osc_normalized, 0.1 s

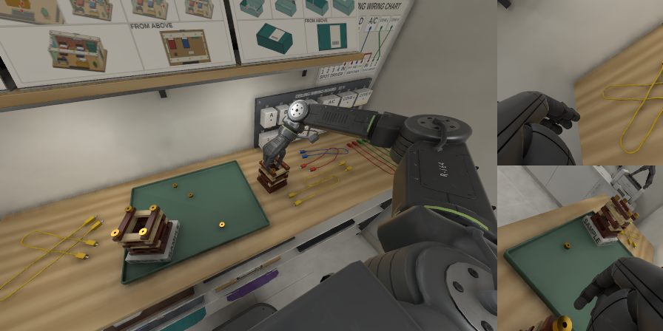R 479 -297 141, 1 0 -100, -11 99 0, 15, tips 13 20 104, 13 59 106, 6 37 62, -9 34 54, -18 33 48. L 402 519 204, 0 0 -100, -97 -26 0, 81, tips 13 10 103, 18 -89 104, 3 -90 105, -11 -90 102, -24 -88 86. Base. Head -25 44. Camera 127 -35 563, 65 -30 -70, -42 -91 0

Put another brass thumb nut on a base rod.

[-0.038, 0.130, -0.027, -0.001, -0.001, -0.096, 0.61, 0.000, 0.000, 0.000, 0.000, 0.000, 0.000, 0.000, 0.000, 0.000, 0.000, 0.000, 0.000, 0.000, 0.000, 0.000, 0.000, 0.000, 0.000, 0.000, 0.000, 0.000, -1.00, 0.000, 0.000, 0.000, 0.000, 0.000, 0.000, 0.000, 0.000, 0.000, 0.000, 0.000, 0.000, 0.000, 0.000, 0.000, 0.000, 0.000, 0.000, 0.000, 0.000]
